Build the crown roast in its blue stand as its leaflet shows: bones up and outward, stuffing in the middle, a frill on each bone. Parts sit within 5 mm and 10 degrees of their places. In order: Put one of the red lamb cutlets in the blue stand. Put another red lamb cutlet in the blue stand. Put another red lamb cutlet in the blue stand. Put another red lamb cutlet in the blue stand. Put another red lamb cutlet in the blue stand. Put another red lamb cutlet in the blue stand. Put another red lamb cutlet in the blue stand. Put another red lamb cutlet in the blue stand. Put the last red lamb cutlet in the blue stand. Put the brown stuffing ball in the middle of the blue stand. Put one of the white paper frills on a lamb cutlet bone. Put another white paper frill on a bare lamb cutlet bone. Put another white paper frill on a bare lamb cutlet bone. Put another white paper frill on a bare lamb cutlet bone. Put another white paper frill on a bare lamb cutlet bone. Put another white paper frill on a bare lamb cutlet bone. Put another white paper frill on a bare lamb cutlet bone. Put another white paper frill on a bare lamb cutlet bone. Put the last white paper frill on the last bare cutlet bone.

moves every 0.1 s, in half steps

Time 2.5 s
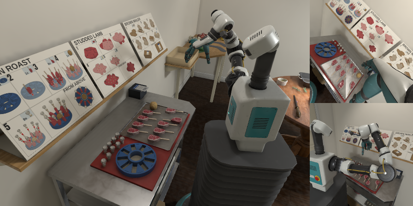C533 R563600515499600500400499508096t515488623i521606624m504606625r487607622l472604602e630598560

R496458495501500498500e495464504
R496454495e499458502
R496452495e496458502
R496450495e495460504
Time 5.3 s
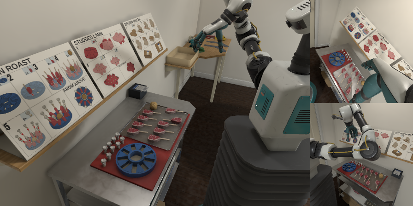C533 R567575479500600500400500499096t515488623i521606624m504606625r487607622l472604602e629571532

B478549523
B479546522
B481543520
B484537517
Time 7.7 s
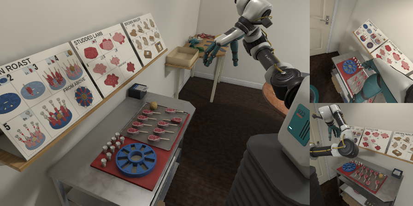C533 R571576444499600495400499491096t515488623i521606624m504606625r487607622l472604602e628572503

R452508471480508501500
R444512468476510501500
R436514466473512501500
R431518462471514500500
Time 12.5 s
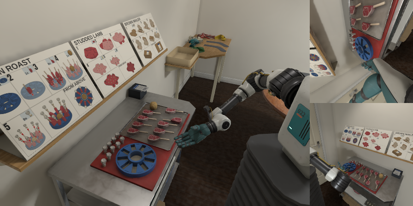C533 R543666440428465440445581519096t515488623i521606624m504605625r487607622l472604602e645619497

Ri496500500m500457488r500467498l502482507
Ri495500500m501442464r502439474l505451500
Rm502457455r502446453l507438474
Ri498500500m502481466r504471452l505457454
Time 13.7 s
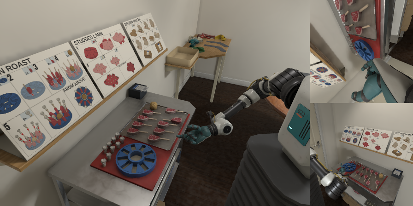C533 R543668447419452466447585506045t515505624i515586625m506544574r490540567l479539560e651627491

R505514547441540502500t500513500i500488500
R505514547441538502500t500512500i500488500
R503516547438538503500t500510500i500488500
R503514547437536505500t500509500i500495500
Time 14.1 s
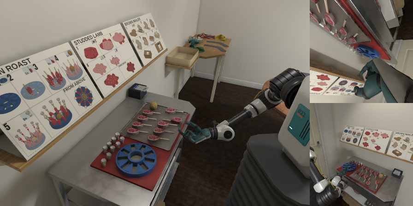C533 R545671460417445513444581485023t515520624i516572625m506544574r490540567l479539560e659637481

R503514547438536507500t500502500i500496500
R501512546438534507500t500503500
R501512546437532509500t500502499i500496499r500500499
R500512548436532511500t501510498i501490498m500500498r500500497l500500498
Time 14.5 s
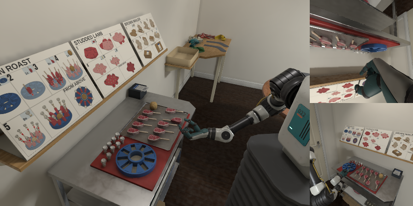C533 R546674471429455554433566466017t515524624i516568625m506544574r490540566l479539559e662643474

R501512550437530512500t500503500i500498500m500499500r500500499l500499500
R501512550437530512500t500507499i500494499m500500499r500500498l500500499
R501510550438530515500t499496501i499505501m500500501r500500501l500500501
R499510549439530517500
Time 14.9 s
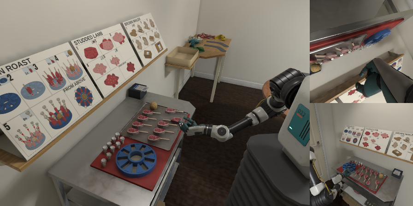C533 R547678484447481582419540457012t515528624i516566625m506543573r490540565l479539559e661645472

R498508551438530519500
R498508551438530519500m500500501r500500501
R498508551439530520500
R498510554441532521500
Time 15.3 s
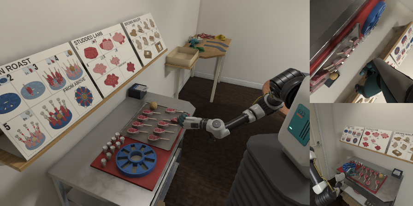C533 R548682495466514593407510464016t515525624i515569625m506543574r490540566l479539559e658643476

R498508554441534524500
R497508556441534524500
R497508556443536525500
R499510557446538524500
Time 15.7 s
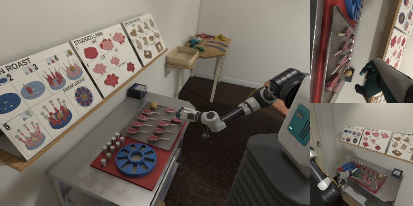C533 R548686507483548586402483491016t515525624i515569625m506543574r490540566l479539559e653637484

R499510557446540527500
R501508558448540528500
R501508558453542529500
R501510558454544527500
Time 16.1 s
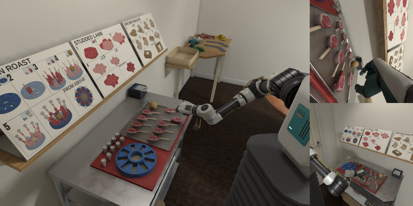C533 R549690519493574567410466528016t515525624i515569625m506543574r490540566l479539559e647627492

R501510558454546530500
R502510559455548528500
R503510557457550529500
R503510557458552528500
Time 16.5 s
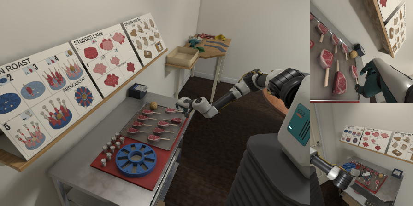C533 R550693529495589545430465562016t515525624i515569625m506543574r490540566l479539559e640619498

R506508557460552529500
R507508555461552527500
R510508554461552527500
R511508553461554527500
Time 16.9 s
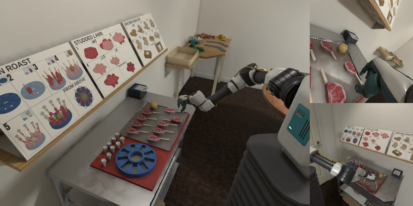C533 R551697541487597518470479593016t515525624i515569625m506543574r490540566l479539559e635613500

R514508552461554527500
R515510550461554527500
R517514547461552527500
R515520539468544524500
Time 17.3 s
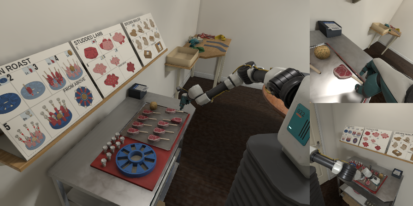C533 R554700551470595498509504599016t515525624i515569625m506543574r490540566l479539559e632610501

R512534525479530517500
R509538508489514510500
hold
R501502496
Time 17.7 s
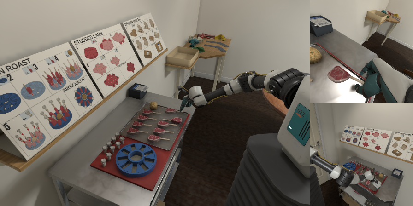C533 R555706554464593494518513598016t515525624i515569625m506543574r490540566l479539559e633621497

hold
hold
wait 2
R502494497
R504494498
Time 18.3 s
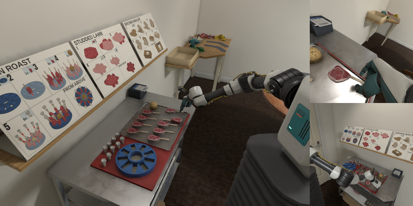C533 R555706553464593495518513598016t515525624i515569625m506543574r490540566l479539559e633622497

hold
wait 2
R502496497
R504500498
R504504498501502498500
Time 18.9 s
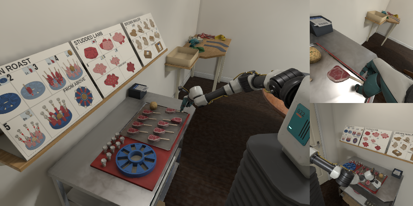C533 R555707554464593495518512598016t515525624i515569625m506543574r490540566l479539559e633621497

R504508498
R501508498
R499508497
R499506497
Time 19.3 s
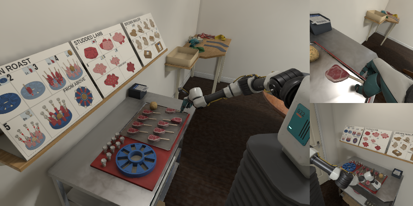C533 R556709554465593495519512597016t515525624i515569625m506543574r490540566l479539559e633625495

R502506497
R501504496
R499502497
R499502497
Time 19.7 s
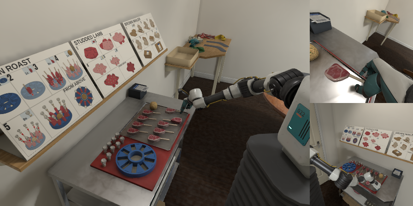C533 R556711554465593495519512597016t515525624i515569625m506543574r490540566l479539559e633628494

hold
R499500497
R501500498
R499502497
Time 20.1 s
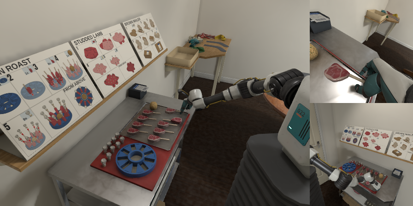C533 R556712554465593495519512597017t515525624i515569625m506543574r490540566l479539559e632629493

R499502497
hold
R501500496
R501500496i499500500
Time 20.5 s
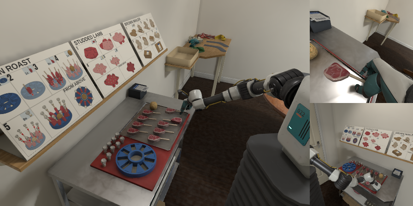C533 R556713554465593495519512598017t515525624i515569625m506543574r490540566l479539559e632630492

R499496497
hold
hold
R502496497i500499500
hold
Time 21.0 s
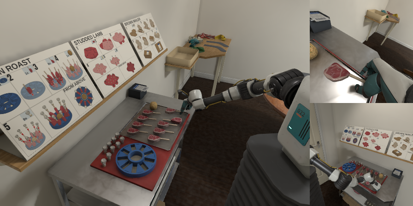C533 R556713554465593495519512597017t515524624i515570625m506543574r490540566l479539559e632630492

hold
R499496497500498500500t500502500
R498498496t500505500
hold
R498498496499500502500t500505500
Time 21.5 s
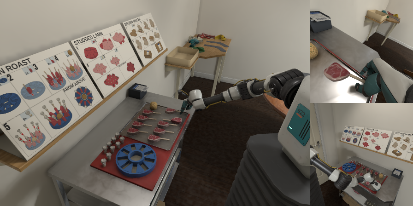C533 R556713554465593495518512598013t515528624i515569625m506543574r490540566l479539559e632630492

Rt500504500
Rt500504500
Rt500504500
Rt500504500
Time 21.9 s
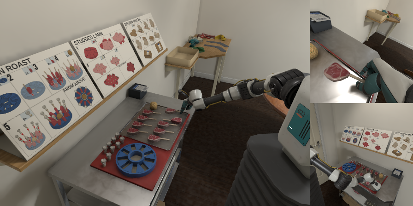C533 R556713554464593495518512598009t515532624i515569625m506543574r490540566l479539559e632630492

Rt500504500
Rt500504500
Rt500504500
Rt500504500
Rt500505500
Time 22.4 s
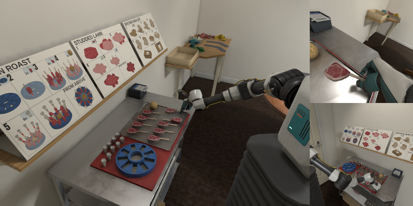C533 R556712554464593495518512598004t515537625i515570625m506543574r490540566l479539559e632630492

R499498497t500505500
Rt500505498i501495499
Rt501510495i502488497m500500497r500500497l500500498
Rt502515493i503482495l501500497
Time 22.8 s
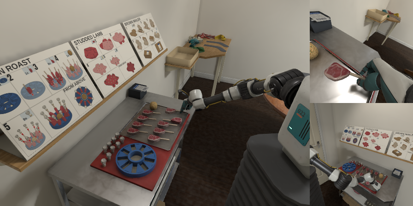C533 R556713554464593494518513598000t516543623i515568625m506543574r490540566l478539559e632630492

Rt501513494m500500497r500500497
Rt500507497m500500497r500500497l501501497
Rm500500497r500500497
Rt500505498m500500497r500500497l500500498
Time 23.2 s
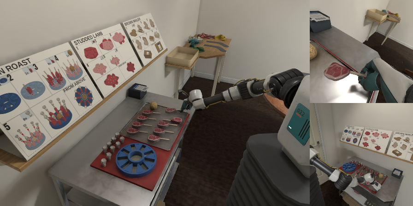C533 R556713555464593495518512598000t516550621i516565624m506544569r490540561l479540555e632630492

Rm500500497r500500497l500500498
R497492493t500503499i501488497m500500497l500500498
R496484495496500502500t500501500i501491498m500500497r500501497l500501498
R495472497492500502500t500499501i501493499m500500497l500501498
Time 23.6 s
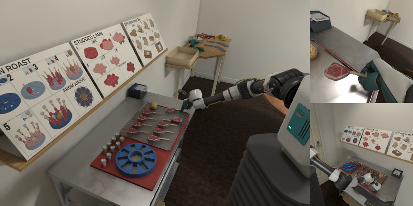C533 R556712554464593494518513597000t516549621i515566625m507544566r490540558l479540553e632629493

R484446502486502503500t500498501i501494499
R473424509483506503500m500501498r499501499l500501499
R454416520486510503500t500501500i500499500m500501500r499502500
R439420524490514501500l500500501
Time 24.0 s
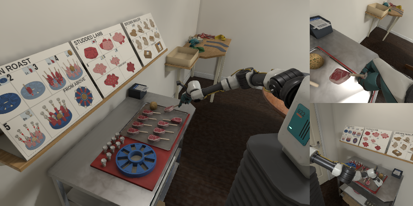C533 R550700557461591486522523595000t516546622i516562624m507544563r490542557l478541551e628617499

R437436523496516499500t500499500m500500502r500501501
R442456519501514498500t500498501m500500503r500500502l501499502
R447470516507510497500r500499502l501499502
R452454512507508497500t499497502i499499501m500499509r500498508l501498507
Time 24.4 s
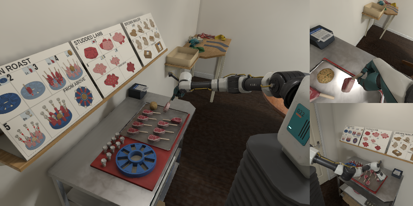C533 R539691562460591488530525592000t516545623i516562625m507544565r490542558l478541553e614626493

R462422506507506497500
R478416493502498487500i500497501
R491436473492484468500i501495500
R497468465489480466500i501494500
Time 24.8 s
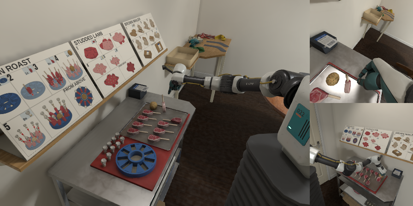C533 R533677561471595488531521593000t515543624i516559626m507543574r490541566l479539559e603624491

R498486477493488478500i500494500
R501496491i500494500
Rt500502499i500496499
Rt501507498i501493497m500500498r500500499l500500499
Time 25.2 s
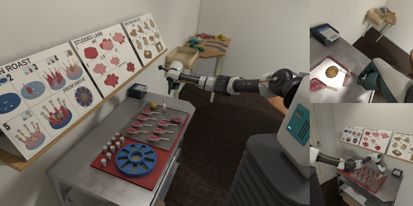C533 R532676559481597484528522594000t515542625i516554626m507543574r490541566l479539559e597624488

Rt501506498i501495498m500500497r500500497l500500497
R503494495500500500500m500500497
Rm500500497r500500497
Rr500501498l500501498
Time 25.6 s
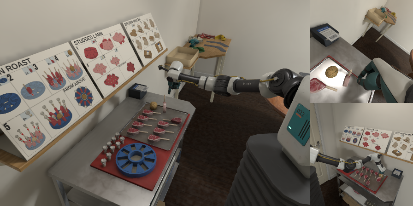C533 R532676559481597483528522593000t515543624i516554626m507543570r490540563l479539557e597624488

Rm500500498r500501498
hold
Rt501504499
R501496498503504507500t501502499i501497499
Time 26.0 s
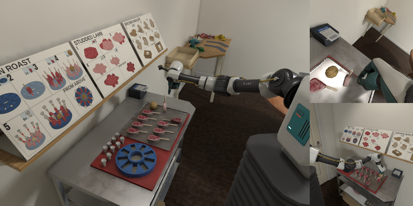C533 R532676559481597483528522593000t515543624i516554626m507543569r490541561l478540555e597624488

R494494506510514518500t500494500i500504500m500500502r500500502l501500502
R488496514515526531500t500485500i499513500m500500505l500500503
R482500520519532544500t500481500i498515500m500500505
R484514518519530544500t500486500m500500502r500500502l500500502
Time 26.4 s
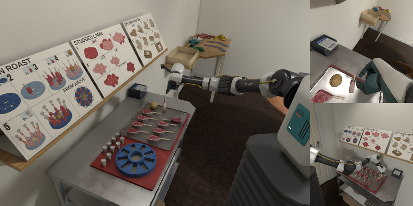C533 R530676561465593494537520591004t515534624i516562626m507543572r490541563l478540557e604625490

R491536511514520530500m499500501r500500502
R496542502506510516500i500502500r500500502
R498524499m500500501l501499501
Rr500499501
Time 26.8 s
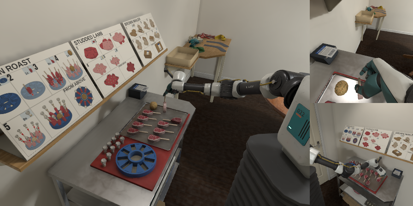C533 R527683565448585507544520588018t515523624i515570626m506543574r490541565l478540559e605630488

Rt500501500r500499501
Rt500501500
hold
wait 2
R505496496
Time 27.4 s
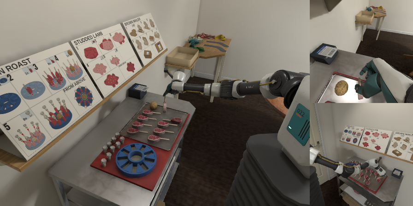C533 R527683565448585507544520588017t515524624i515570626m507543574r490540566l479539560e605630488

hold
hold
hold
R499510497499494502500t500505500i500495500
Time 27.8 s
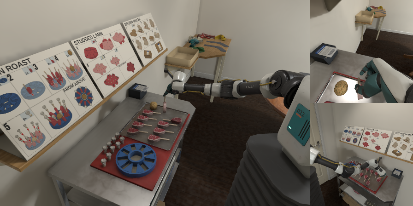C533 R527683565448585507544520588017t515524624i515570626m507543574r490540566l479539560e606630488

R498524499499490502500
R498528499i500494500
R501518498t500504500i500494500
R502506497t500504500i500494500
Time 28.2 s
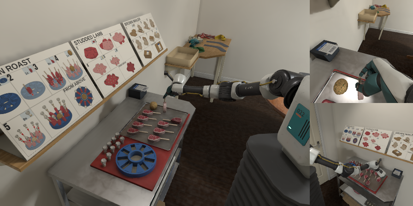C533 R526688565447585504540521589009t515529624i515564626m507543574r490540566l479539560e603632486

R503500495i501494500
Rt500504500i501494500
Rt500504500i501494500
Rt500504500i501494500
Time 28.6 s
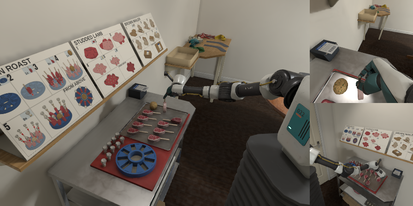C533 R526689565447585504540521589001t515534624i516557626m507543574r490540566l479539560e603632486

Ri500497499
Rt500506498i501492497m500500499
Rt501513495i502486494m500500497r500500497l500500498
Rt501517493i503482492l501500497
